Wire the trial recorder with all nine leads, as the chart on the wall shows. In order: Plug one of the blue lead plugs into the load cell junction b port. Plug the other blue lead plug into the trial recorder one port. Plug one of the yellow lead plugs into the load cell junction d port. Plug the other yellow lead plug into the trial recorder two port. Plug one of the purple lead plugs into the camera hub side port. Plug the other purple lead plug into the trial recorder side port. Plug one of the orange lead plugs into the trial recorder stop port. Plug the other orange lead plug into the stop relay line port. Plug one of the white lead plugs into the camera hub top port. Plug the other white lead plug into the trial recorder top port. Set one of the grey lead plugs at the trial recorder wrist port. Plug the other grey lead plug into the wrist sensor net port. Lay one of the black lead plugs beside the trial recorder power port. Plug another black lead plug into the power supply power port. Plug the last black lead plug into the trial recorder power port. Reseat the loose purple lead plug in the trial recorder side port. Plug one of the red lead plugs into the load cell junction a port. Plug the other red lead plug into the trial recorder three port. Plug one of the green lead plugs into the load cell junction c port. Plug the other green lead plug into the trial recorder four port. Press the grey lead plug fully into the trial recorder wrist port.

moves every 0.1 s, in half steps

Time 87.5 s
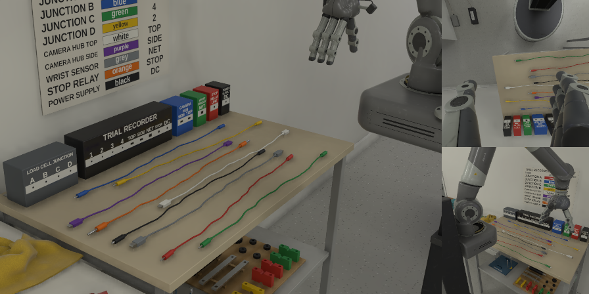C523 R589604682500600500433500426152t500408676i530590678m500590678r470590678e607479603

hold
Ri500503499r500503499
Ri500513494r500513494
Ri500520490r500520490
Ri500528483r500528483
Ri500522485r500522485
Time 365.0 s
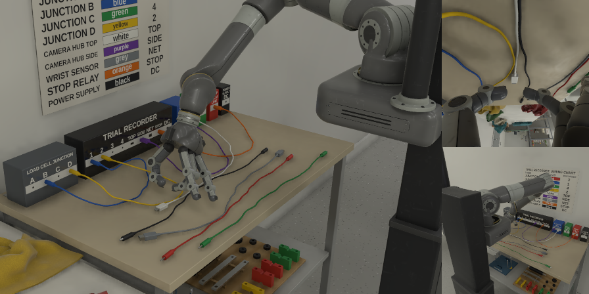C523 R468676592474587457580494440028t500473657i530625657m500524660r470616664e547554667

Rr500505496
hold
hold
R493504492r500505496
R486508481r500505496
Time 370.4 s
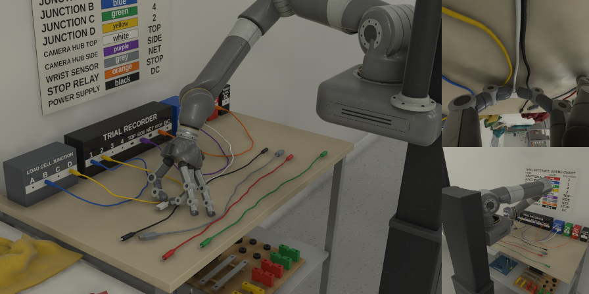C523 R468686590475587457580493441009t500481658i530618662m500513661r470610668e544561666

R500484500i500492506r500492505
R500478500i500492505
R500476500t500508496i500492505m500488493r500494503
R500478500t500506497i500492505m500492495r500495502
R500486500i500492505r500496502
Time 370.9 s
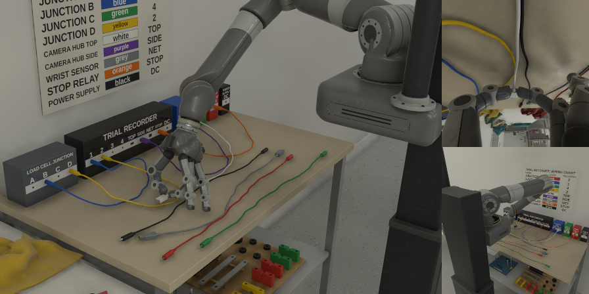C523 R468681590475587457580494441009t500480659i530606671m500513661r470600674e545557666

Ri500492505r500496502
Ri500491504r500495502
hold
Ri500495502m500492496
hold
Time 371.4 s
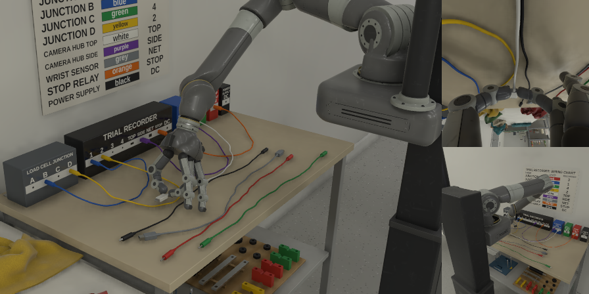C523 R468680590475587457580494441009t500481659i530595676m500513661r470594676e545556666

hold
R498488504500504500500
R498478510500510500500
R499474520500520500500
R496474530500532500500e484414466
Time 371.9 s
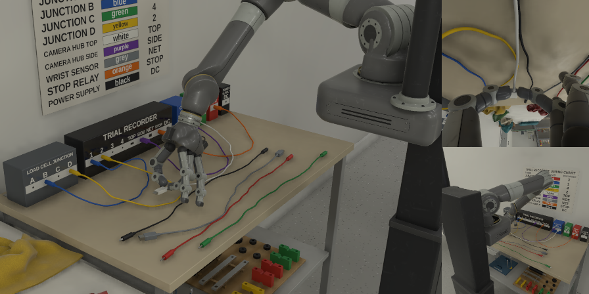C523 R468676593470587460573494432009t500481659i530595676m500513661r470594676e546550665

R496480530500534500500m500490495e461392436
R497488524500526500500t500507496m500488494e448398418
R498492523500522500500t500508496m500487493e439408399
R497490527500522500500t500509495m500486492e444422395
R494488529502524499500t500511494m500484490
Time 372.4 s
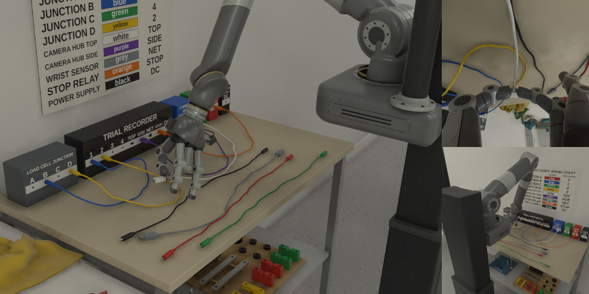C523 R466672601461586468553493416009t500481659i530595676m500513661r470594676e533525643

R490488540503536500500
R489490554503548500500
R486490563503552500500
R485494568503552500500
R485498571503552500500
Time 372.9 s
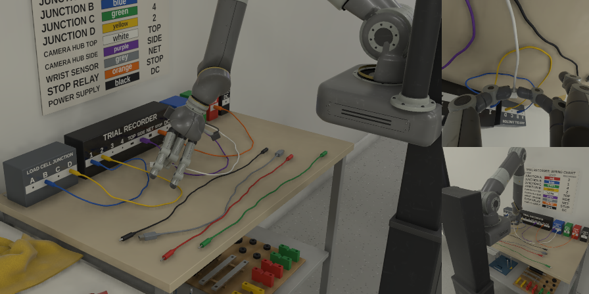C523 R462670618451586490511494401009t500481659i530595676m500513661r470594676e526516624

R485500568502552499500
R482502568502552499500
R479504574502552499500
R475508578502554499500
R472512580502552499500
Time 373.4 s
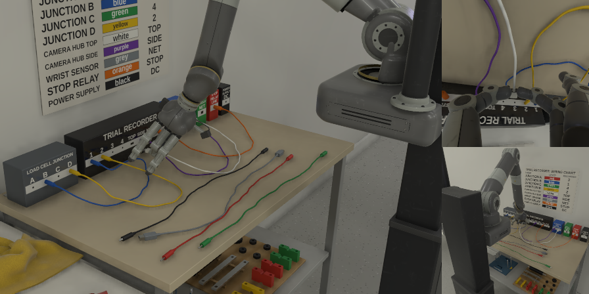C523 R457670636452587512466494406009t500481659i530595676m500513661r470594676e520517615

R467518578503544500500
R465520573502534499500
R467520560502520499500
R471518543
R480516525
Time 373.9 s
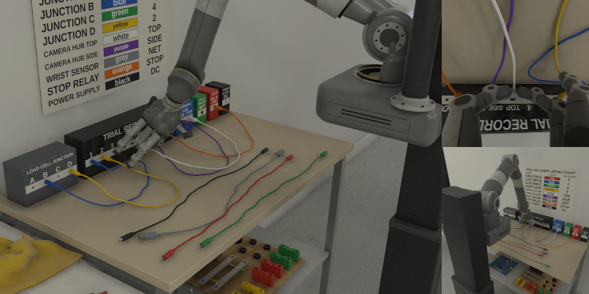C523 R447675655456587525443495418009t500481659i530595676m500513661r470594676e514526613

R485512516t500510494m500485491
R492508507t500511494m500483490
R497502503
Rt500510495m500485492
Rt500507496i500499501m500490494r500499500
R500500500t500506497m500491496
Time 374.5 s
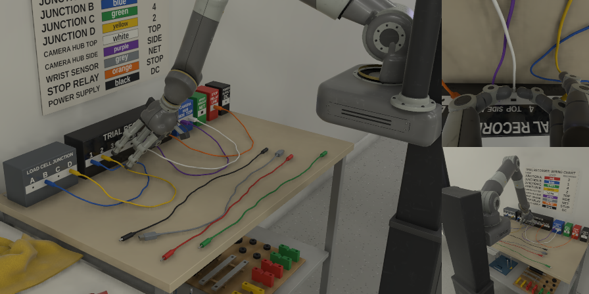C523 R445676656456587525444495418009t500481659i530595676m500513661r470594676e514529614

Ri500499500m500491495
Rr500501500
hold
hold
R493498504
R488496508
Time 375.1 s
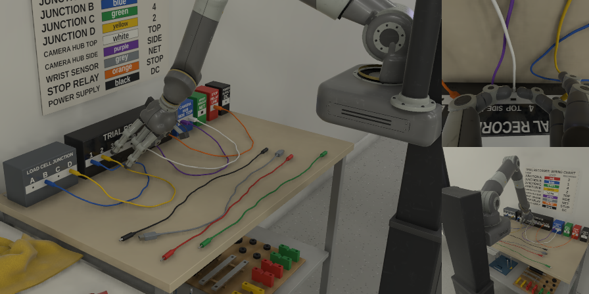C523 R444676657456586525444495418009t500481659i530594676m500513661r470594676e514529615

R490498506i500501500m500490495
R493500504t500507496m500489494
R495500504t500508495m500487493
R495500504498500501500t500509495m500486492
R492500507498498501500t500510494m500484491
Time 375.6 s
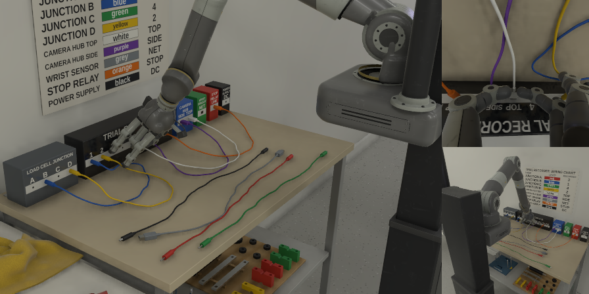C523 R443676658457587524444495418009t500481659i530594676m500513661r470594676e514530616

R491500508500494500500t500511494m500483490
hold
R493498504
hold
hold
R490498506498496501500t500515491i500502499m500477485r500502499
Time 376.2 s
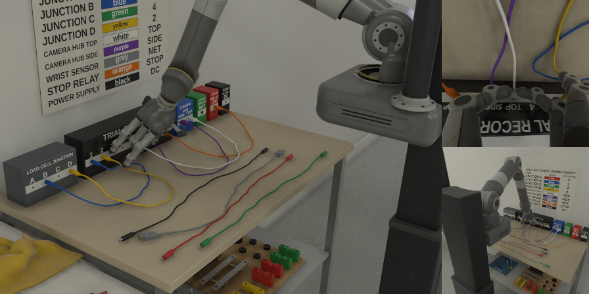C523 R443676658456587523446495416009t500481659i530594676m500513661r470594676e515530618

R487498506498494501500t500517489i500501500m500474482r500501499
R485498510501494502500t500518489m500473482
R482498507501496502500
R479496510i500499500r500500501
R477496510
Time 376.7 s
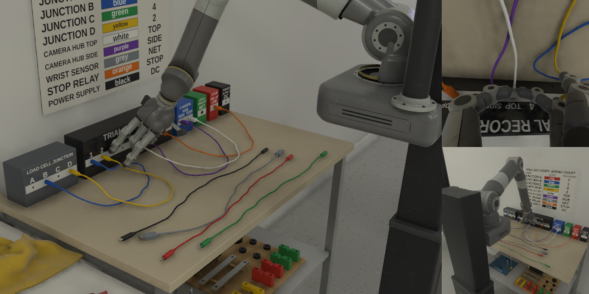C523 R442676659456587522449495414009t500481659i530595676m500513661r470596676e516530621

R478498511
R479498510
hold
R479498510
hold
hold
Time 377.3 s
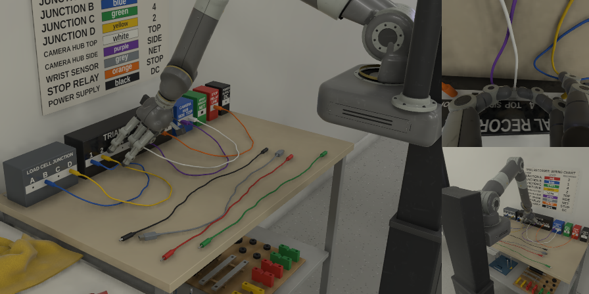C523 R441676659456587521449495414009t500481659i530594676m500513662r470596676e516531622

R490500504
R499500498
R503500497
hold
hold
hold
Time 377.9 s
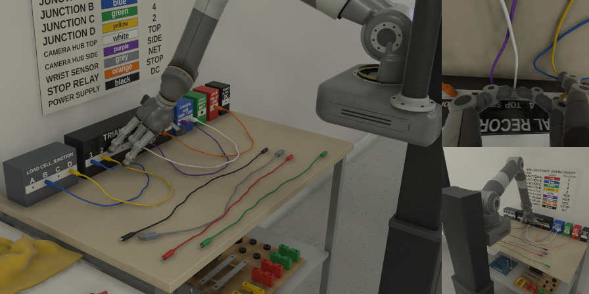C523 R441676659455587522449495414008t500481659i530594676m500513662r470595677e516530621

Rt500518489m500472480r500500499
hold
hold
R497500500
R496502501i500501500
Rt500513492i500508496m500480486r500507497
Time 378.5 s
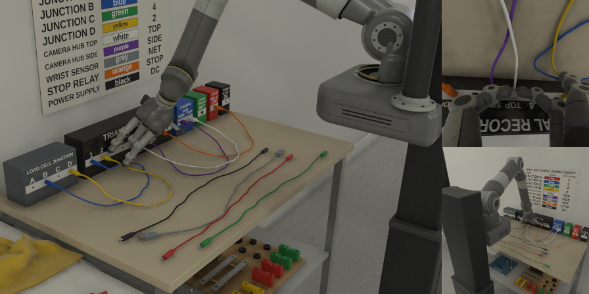C523 R441676659455587522449495414008t500481659i530594676m500513662r470595676e516530621

Rt500504497i500517491m500495494r500513493
Rt500497499i500522487m500506498r500522487
Rt500496499i500522485m500507498r500519487
R497498500i500522483m500508499r500514490
R498498501498500501500t500496500i500519484m500504500r500510492
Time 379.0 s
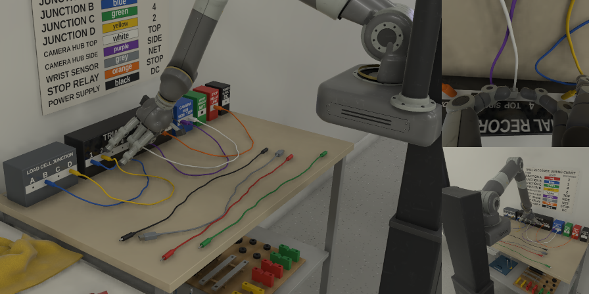C523 R441676659455587522449495414018t500479657i530623659m500520659r470620661e515530621

Ri500514487
Rt500497501i500508492
hold
Ri500497503
R501500502t500499501i500494506
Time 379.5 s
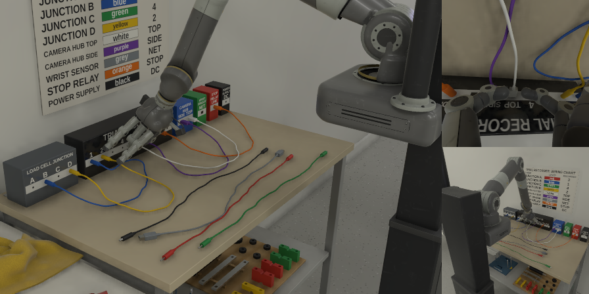C523 R441676659455587521449495414021t500477657i530629652m500521660r470625657e516530621

R506492498t500499501
R513482491500498500500t500495501m500504500
R524470469500492500500t500496500
R531462444500486500500t500498500
R531468423500480500500
